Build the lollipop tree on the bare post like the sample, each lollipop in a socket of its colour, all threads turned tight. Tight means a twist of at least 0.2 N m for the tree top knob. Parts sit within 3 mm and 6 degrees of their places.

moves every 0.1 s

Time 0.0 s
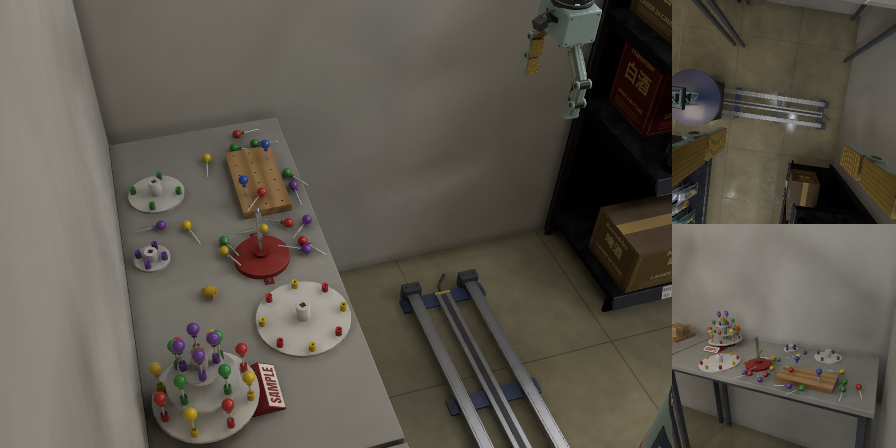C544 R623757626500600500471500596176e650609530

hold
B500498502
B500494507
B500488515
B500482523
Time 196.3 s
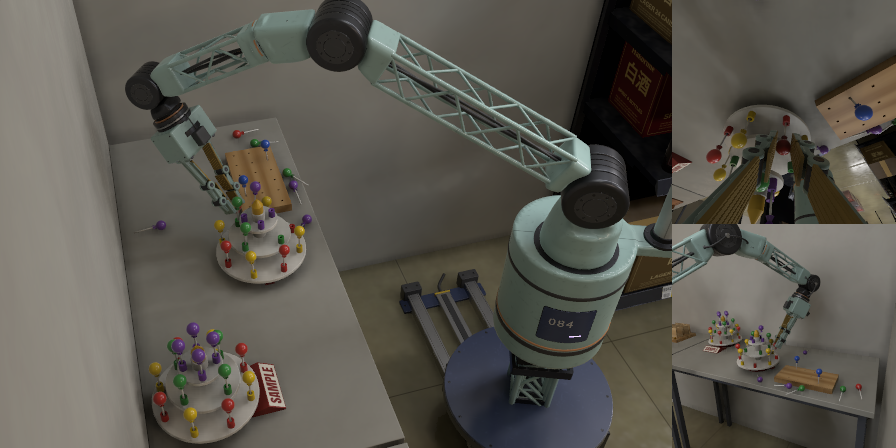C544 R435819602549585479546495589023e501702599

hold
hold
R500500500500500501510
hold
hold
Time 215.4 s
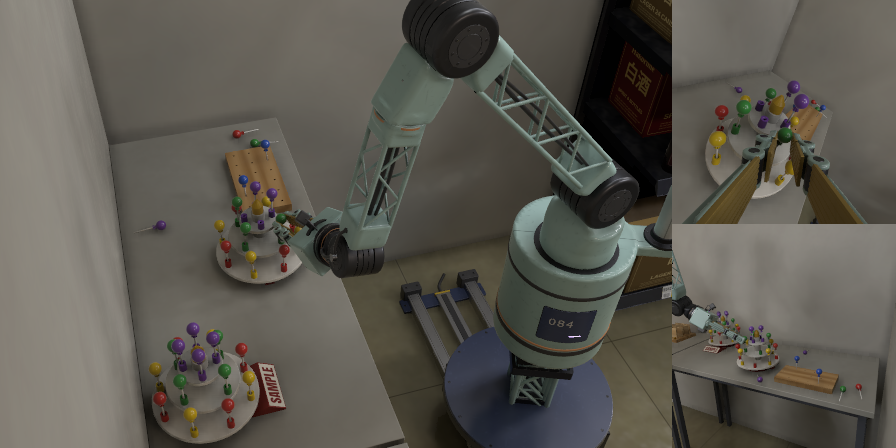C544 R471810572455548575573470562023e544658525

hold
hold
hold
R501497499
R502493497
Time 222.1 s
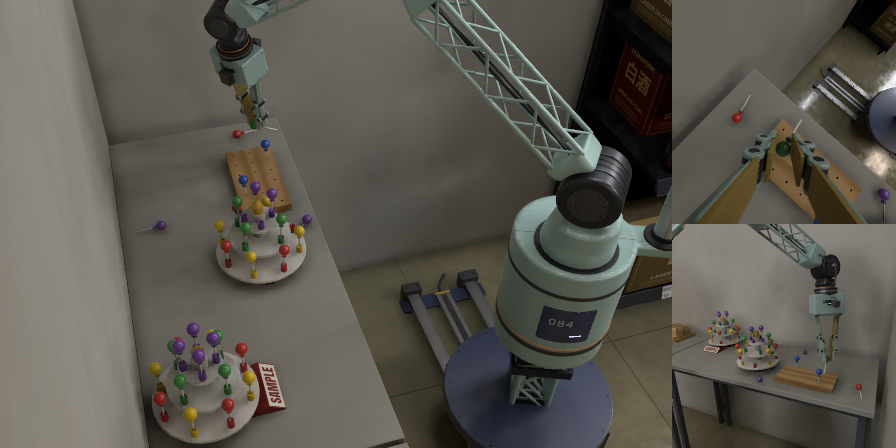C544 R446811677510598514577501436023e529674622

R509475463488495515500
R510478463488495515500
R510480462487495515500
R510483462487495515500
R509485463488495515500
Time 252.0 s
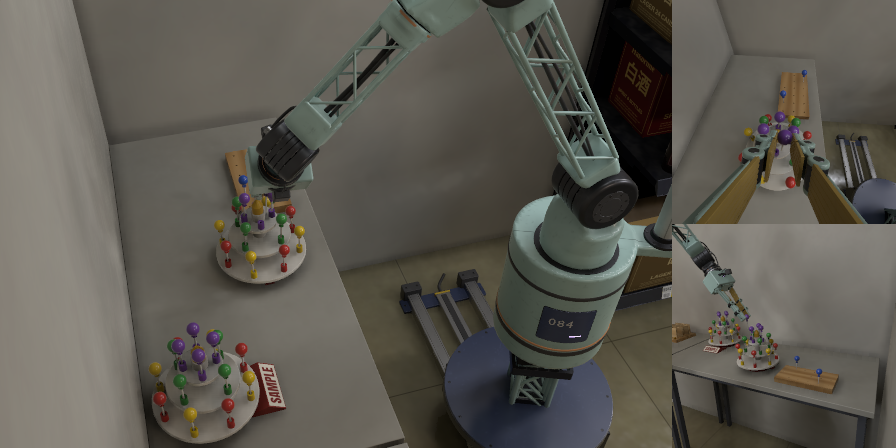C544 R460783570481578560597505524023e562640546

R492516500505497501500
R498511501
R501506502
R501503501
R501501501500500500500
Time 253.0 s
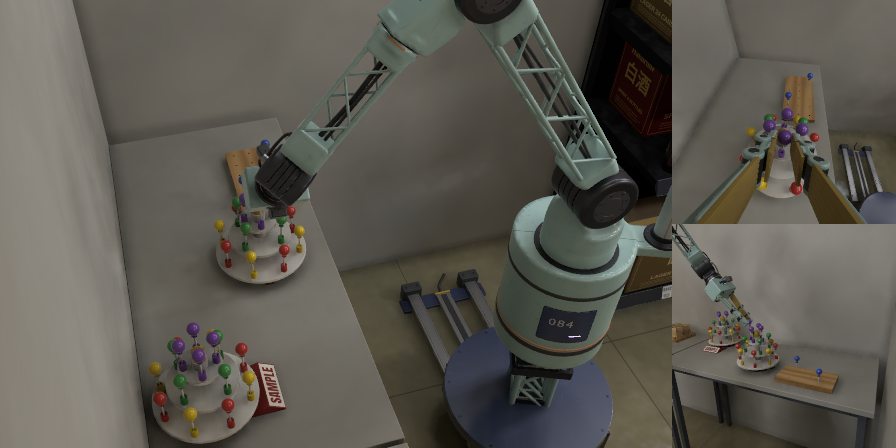C544 R458790570479575563596505527023e556644543

R500509500
R499510500
R499510500
R500508500
R500505500
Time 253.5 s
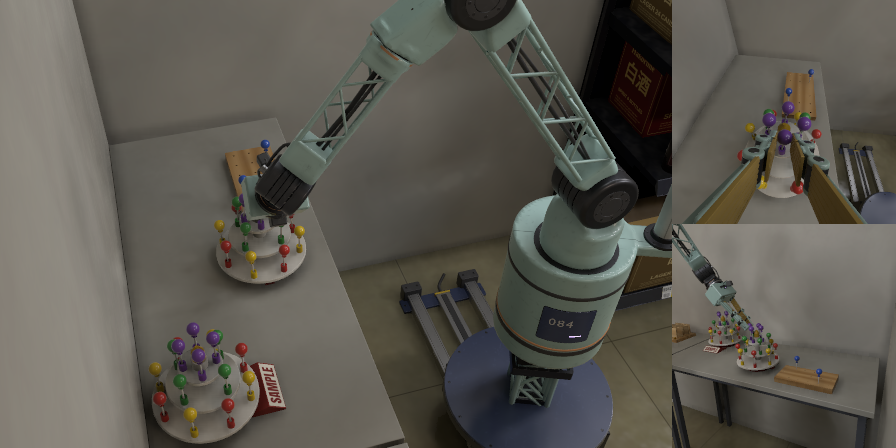C544 R458795570479574563596505527023e553646542

R500503500
hold
hold
R500501500500500500510
hold
hold
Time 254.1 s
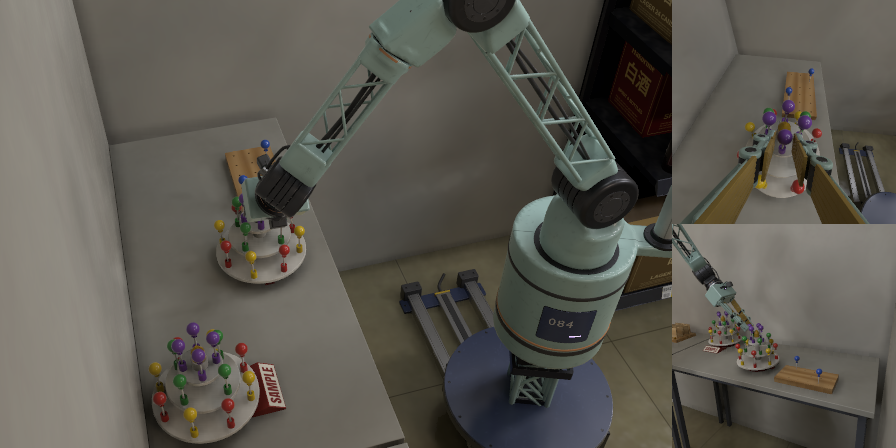C544 R458796570479574563596505527034e553647542

hold
R500497500
R500492500
R501482500
R501469499
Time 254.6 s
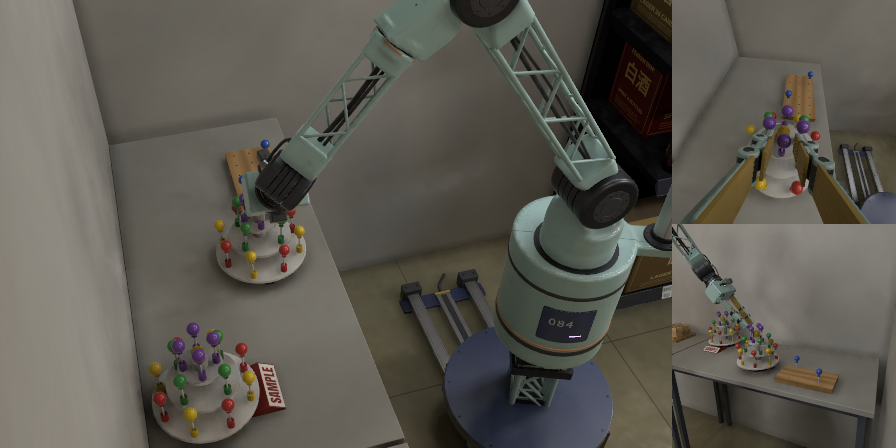C544 R458790570478574563596505527034e555645543

R502458495
R503453489
R505453485
R505455484
R504463486
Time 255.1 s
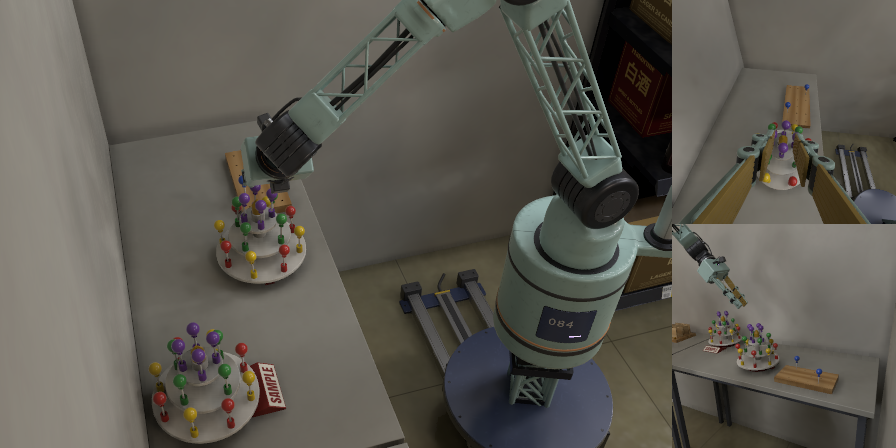C544 R460765563478575563596505527034e570636545

R503475488
R502488492
R501499498
R500505501
hold
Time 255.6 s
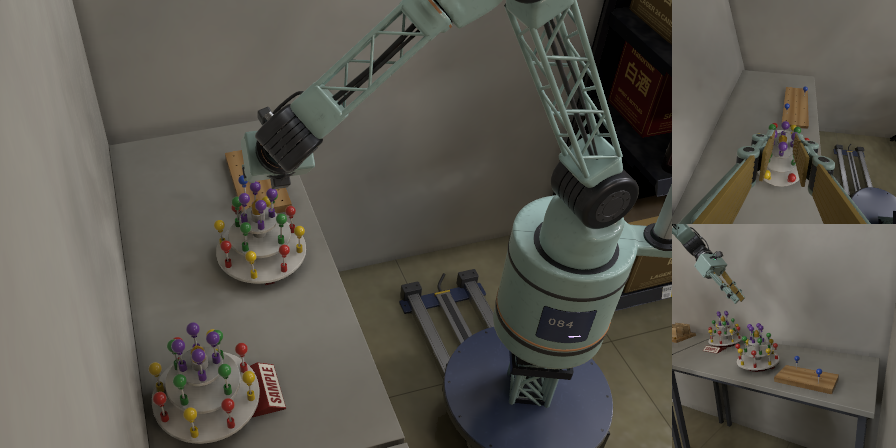C544 R461761561479574563596505527034e572635544

hold
hold
hold
hold
hold
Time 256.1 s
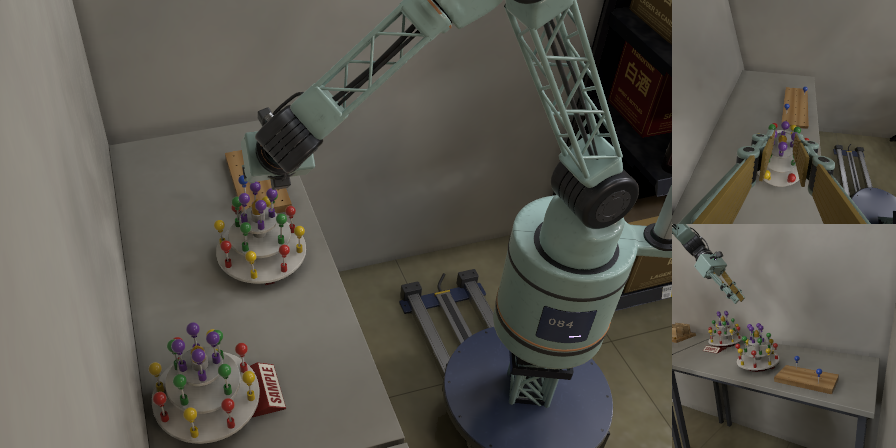C544 R461761561479574563596505527034e572635544

hold
hold
hold
hold
hold
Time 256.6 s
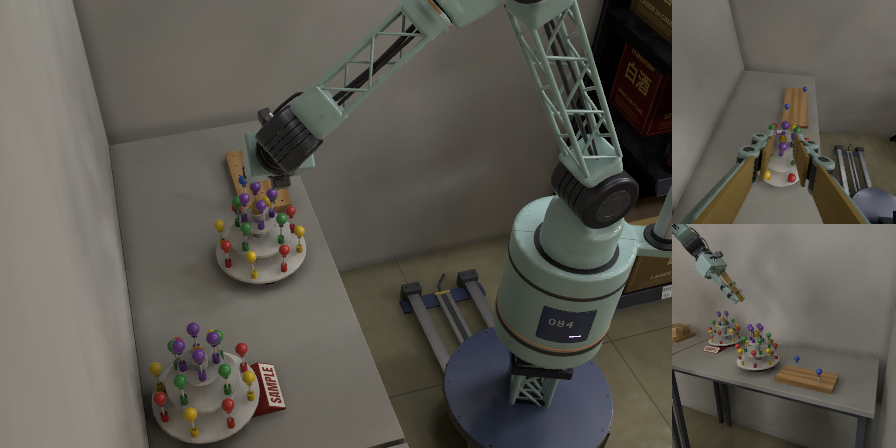C544 R461761561479574563596505527034e572635544

done
